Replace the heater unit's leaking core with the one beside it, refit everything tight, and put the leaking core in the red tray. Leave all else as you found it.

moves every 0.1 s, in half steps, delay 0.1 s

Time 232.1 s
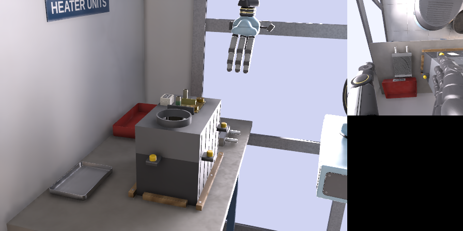C520 R572573605499600499461499408152t500408676i530590678m500590678r470590678e626449519

hold
R500496500
R500488500e500488500
R500476500e500476500
R500464500e501462502
R500456500e500456500
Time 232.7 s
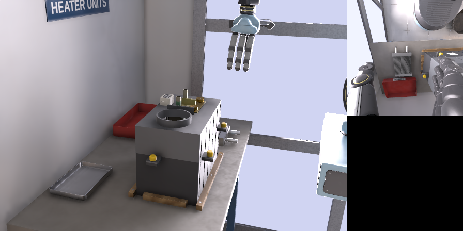C520 R572571605499600499461499408152t500408676i530590678m500590678r470590678e626446519

R500444500e500452496
R500446500e500454496
R500450500e501456497
R500456500e500456500
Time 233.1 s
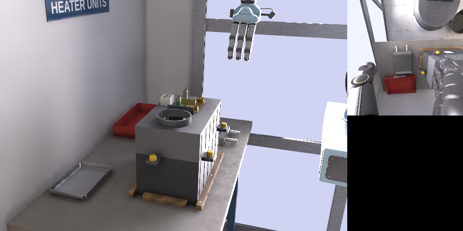C520 R572560605499600499461499408152t500408676i530590678m500590678r470590678e626437518

R500456500e500456500
R499458498e500456500
R500458500e500456500
R500458500e500456500
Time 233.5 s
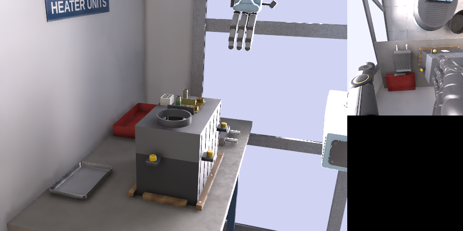C520 R572552605499600499461499408152t500408676i530590678m500590678r470590678e626428518

R500456500e500456500
R502456499e500456500
R500456500e500456500
R500458500e500456500
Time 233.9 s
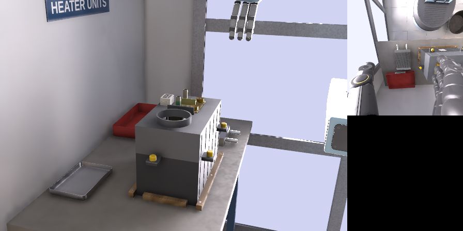C520 R572543605499600499461499408152t500408676i530590678m500590678r470590678e626419518

R500458500e500456500
R500456500e500456500
R500456500e500456500
R500458500e501456502
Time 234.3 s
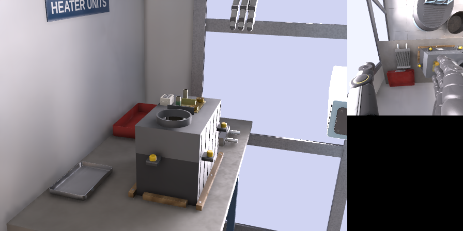C520 R572534605499600499461499408152t500408676i530590678m500590678r470590678e626411518

R500464500e500456504
R500474500e500464506
R499486498e500480504
hold
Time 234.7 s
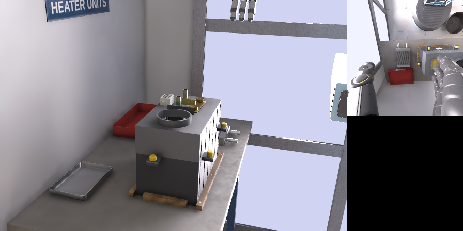C520 R572527605499600499461499408152t500408676i530590678m500590678r470590678e625402519

R500498500
hold
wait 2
B500500501
B500500505
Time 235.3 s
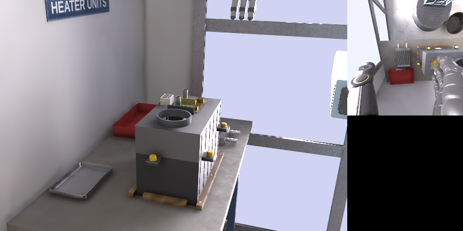C520 R572526605499600499461499408152t500408676i530590678m500590678r470590678e626401519

B500500511
B501500520
B501500528
R497500499 B501500535
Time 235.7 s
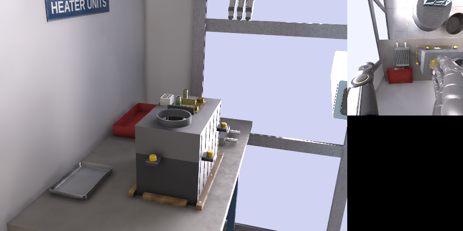C520 R568526603499600499464499407152t500408676i530590678m500590678r470590678e624401519

B501500542
B502500549
R499500498 B502500556
B502500561
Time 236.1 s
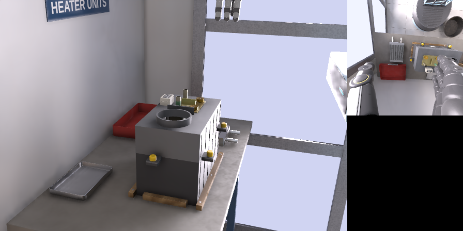C520 R552526594499600499474499403152t500408676i530590678m500590678r470590678e617401516

R499498498 B502500566
R499498498 B502500571
B502500575
R499500498 B503500579
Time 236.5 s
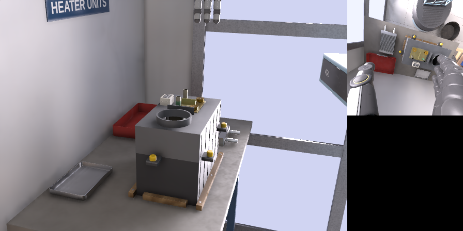C520 R530526575500600499492499400152t500408676i530590678m500590678r470590678e608401511

B503500582
B503500584
B503500585
B503500585
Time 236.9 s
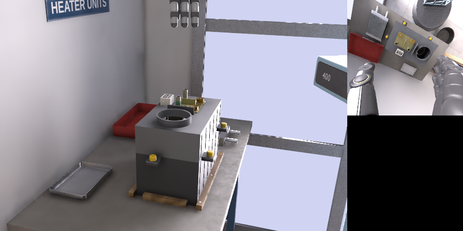C520 R506526546500600499515499401152t500408676i530590678m500590678r470590678e597401501

B503500586
B502500585
B503500583
B503500580
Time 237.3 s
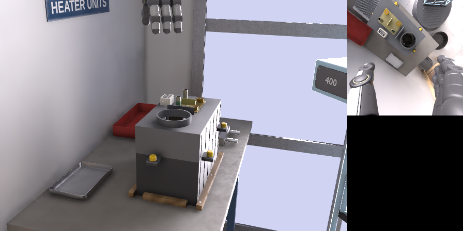C520 R490526511500600499538499408152t500408676i530590678m500590678r470590678e588401489

B503500578
B502500574
B502500570
B502500565
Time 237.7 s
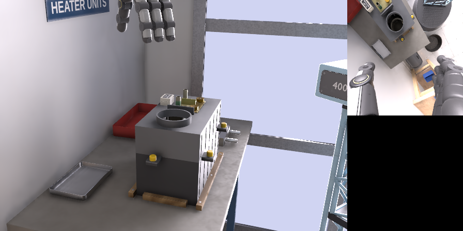C520 R482526476500600499557499418152t500408676i530590678m500590678r470590678e583401476

B502500560
B502500553
R501500502 B502500546
B501500540
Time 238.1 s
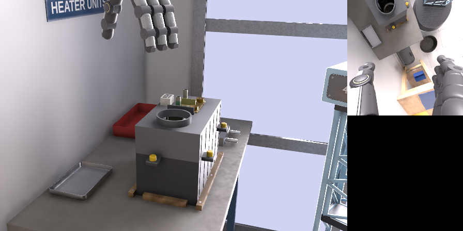C520 R482526448501600499571499429152t500408676i530590678m500590678r470590678e581401466

R499500503 B501500533
B501500525
B501500517
R499500503 B500500509
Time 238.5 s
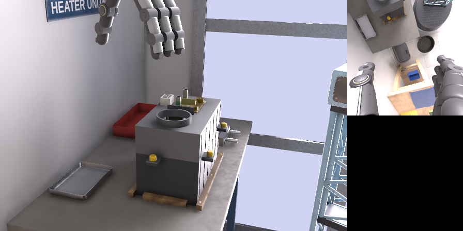C520 R484526433501600499577499436152t500408676i530590678m500590678r470590678e581401460

B496500504
B484500502
B468500504
B453500506
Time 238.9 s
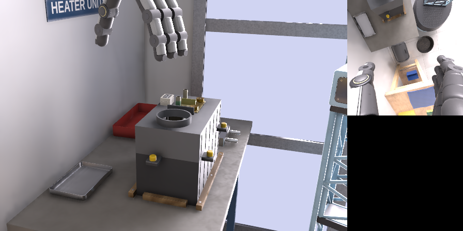C520 R485527431501600499578499438152t500408676i530590678m500590678r470590678e583401460

B446500508
B445500508
B453500507
B466500505
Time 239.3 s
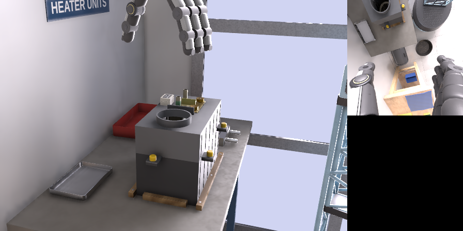C520 R499526445501600499580499439152t500408676i530590678m500590678r470590678e595401475

B483500503
B493500496
B493500487
B486500475
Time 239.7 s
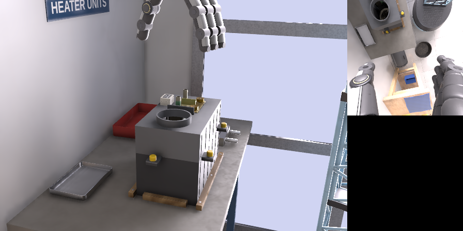C520 R505526451500600499580499440152t500408676i530590678m500590678r470590678e601401482

R503498507 B479501464
R502498506 B473501453
B469502444
R501498502 B464502437
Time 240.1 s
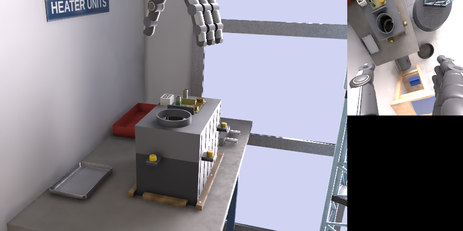C520 R506526471501600499574499433152t500408676i530590678m500590678r470590678e605401493

B460503430
R501500502 B457503427
B455503422
B454503421
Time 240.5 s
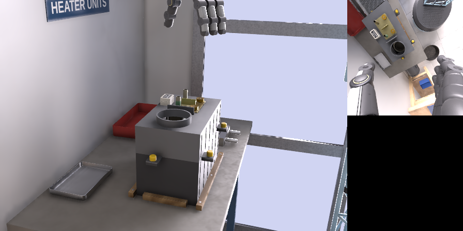C520 R517526513500600499560499420152t500408676i530590678m500590678r470590678e618401515

B454504420
R503498501 B455504421
B456503425
B459503431
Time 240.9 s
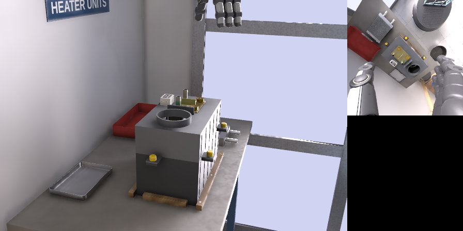C520 R539526558500600499540499408152t500408676i530590678m500590678r470590678e637401538

B462503436
B467502443
B472502453
R498500494 B478501462
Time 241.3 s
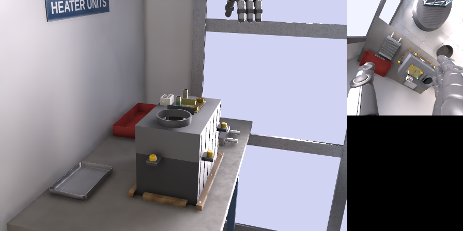C520 R564526591500600499523499403152t500408676i530590678m500590678r470590678e658401552

B483501471
R497500497 B490501483
R497500497
hold
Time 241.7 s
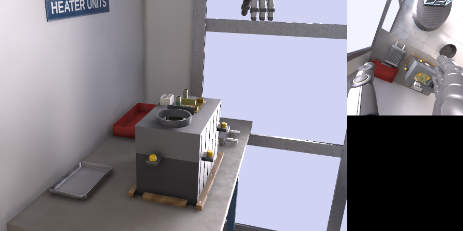C520 R578526603500600499514499401152t500408676i530590678m500590678r470590678e668401557

hold
hold
B500500500
Ri500504499r500504499
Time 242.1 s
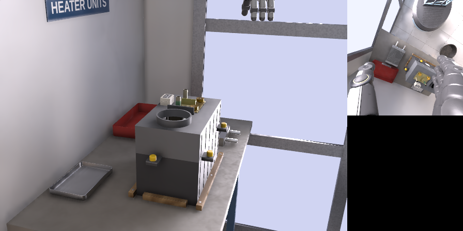C520 R578526603500600499514499401152t500408676i530590678m500590678r470590678e668401557

R499500498i500514494r500514494
Ri500522488r500522488
Ri500520488r500520488
Ri500516489r500516489
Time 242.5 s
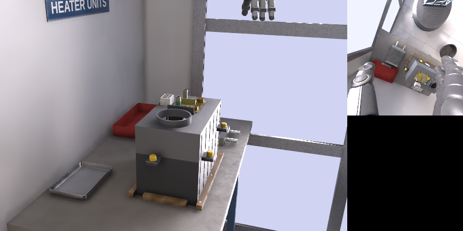C520 R578526603500600499514499401152t500408676i530603673m500590678r470603673e668401557

Ri500514489r500514489
hold
hold
R499498498500506500500t500501500
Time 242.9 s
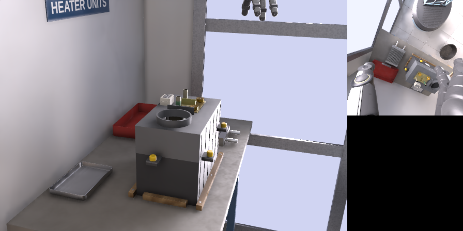C520 R578526603500600499514499401152t500407676i530622659m500590678r470622659e668401557

R499496496500514500500t500504500m500496500
R495498493500524500500t500507500i500501499m500493500r500501499
R494502491499530498500t500510500m500490500
R493508488499540498500t500510500m500490500
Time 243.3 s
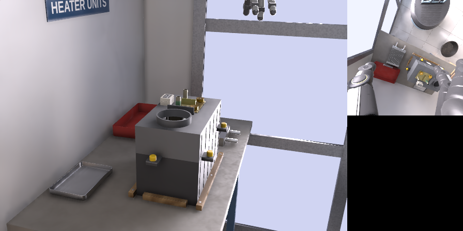C520 R577526602500600499505499400151t500411676i530624657m500586679r470624657e667401556

R492514486499550498500t500509499m500490499
R493520483499556498500t500508499m500490499
R492524484497558499500t500506500m500490500
R492526484498560501500t500506500m500490500
